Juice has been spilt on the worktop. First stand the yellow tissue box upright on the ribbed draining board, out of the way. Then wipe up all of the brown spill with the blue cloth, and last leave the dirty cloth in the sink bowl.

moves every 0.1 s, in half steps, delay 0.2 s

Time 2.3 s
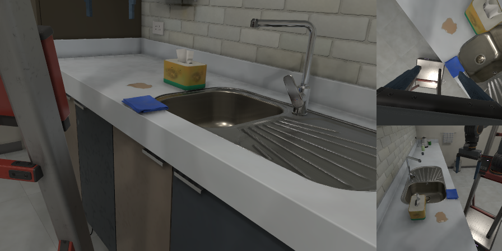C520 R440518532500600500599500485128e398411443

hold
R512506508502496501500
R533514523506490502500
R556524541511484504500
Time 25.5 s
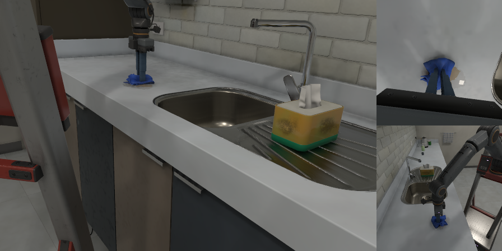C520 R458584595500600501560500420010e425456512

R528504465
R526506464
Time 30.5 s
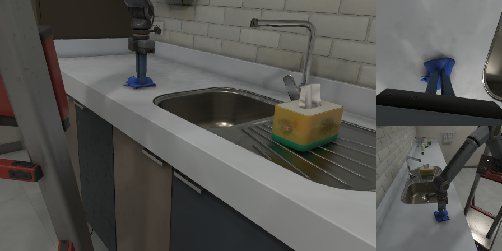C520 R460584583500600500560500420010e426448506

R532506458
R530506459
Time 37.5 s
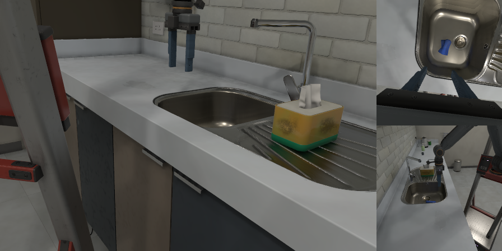C520 R498556529500600499561499421079e434426470

hold
hold
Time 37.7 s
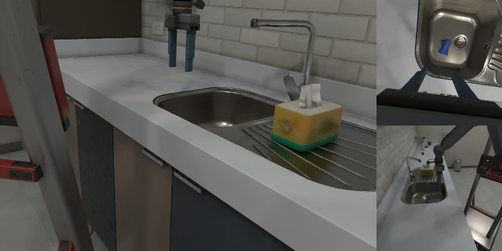C520 R498556529500600499561499421079e434426470

hold
hold
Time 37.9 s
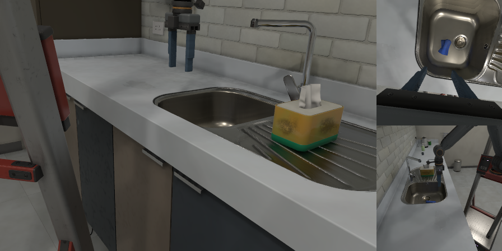C520 R498556529500600499561499421079e434426470

hold
hold
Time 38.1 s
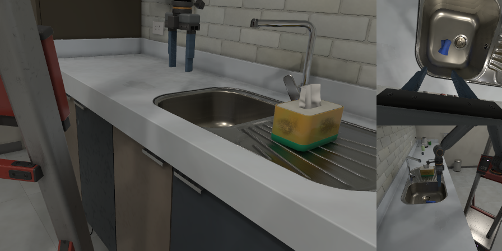C520 R498556529500600499561499421079e434426470

done
